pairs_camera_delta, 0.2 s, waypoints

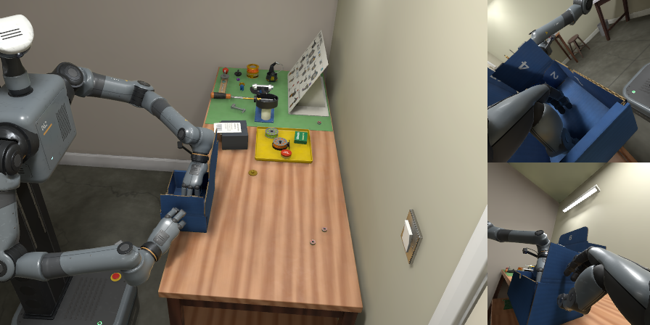R -225 185 1414, 18 -15 97, 59 -77 -23, 36, tips 17 21 124, 26 73 125, 6 73 124, -13 40 67. L -190 126 1599, -2 80 59, 24 -57 78, 62, tips 17 -7 123, 27 -86 125, 6 -86 125, -13 -41 66. Base. Camera 1893, 3 -80 -61

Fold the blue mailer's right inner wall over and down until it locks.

R: position x=+3 y=-14 z=+10 rotation rx=-6.3 ry=-0.7 rz=-6.8 grip=+1 thumb thumb_x=+0 thumb_y=+0 thumb_z=+0 index index_x=+0 index_y=+1 index_z=+0 middle middle_x=+0 middle_y=-1 middle_z=+0 ring ring_x=+0 ring_y=+0 ring_z=+0 | L: position x=-2 y=+12 z=+11 rotation rx=-2.0 ry=-0.7 rz=+1.1 grip=-15 thumb thumb_x=+1 thumb_y=-6 thumb_z=+1 index index_x=+0 index_y=-1 index_z=+0 middle middle_x=+0 middle_y=+0 middle_z=+0 ring ring_x=+0 ring_y=+0 ring_z=+0 | base forward=+0 left=+0 turn_left=+0.0
